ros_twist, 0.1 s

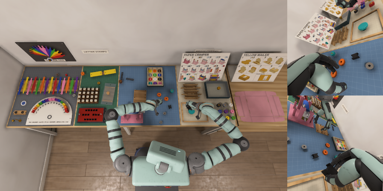R 488 -271 198, -1 0 -100, 76 65 0, 18, tips 14 23 104, 20 54 105, 6 53 104. L 526 -27 141, -1 0 -100, -72 69 1, 38, tips 13 -14 104, 20 -65 105, 5 -65 105. Base. Camera 111 99 1420, 37 0 -93, 0 -100 0

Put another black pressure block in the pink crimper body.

right_twist: {linear: {x: 0.000, y: 0.000, z: 0.000}, angular: {x: 0.00, y: 0.00, z: 0.00}}
right_gripper: {position: 0.003}
right_thumb: {thumb_x: 0.000, thumb_y: 0.000, thumb_z: 0.000}
right_index: {index_x: 0.000, index_y: 0.000, index_z: 0.000}
right_middle: {middle_x: 0.000, middle_y: 0.000, middle_z: 0.000}
left_twist: {linear: {x: 0.039, y: -0.213, z: -0.051}, angular: {x: 0.00, y: -0.01, z: -0.70}}
left_gripper: {position: 0.038}
left_thumb: {thumb_x: 0.000, thumb_y: 0.000, thumb_z: 0.000}
left_index: {index_x: 0.000, index_y: 0.000, index_z: 0.000}
left_middle: {middle_x: 0.000, middle_y: 0.000, middle_z: 0.000}
cmd_vel: {linear: {x: 0.000, y: 0.000}, angular: {z: 0.00}}
